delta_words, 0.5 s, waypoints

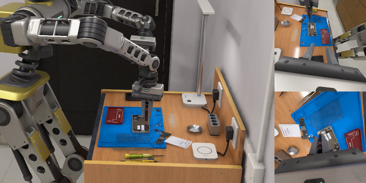R 57 743 1568, 0 100 0, -97 0 26, 11. L 22 641 1889, -19 60 -78, -97 0 24, 40. Base. Camera 825, 1 38 92, 100 -3 0

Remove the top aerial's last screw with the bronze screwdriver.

R down 3 ccw 17 close 11 L right 0 tipaway 0
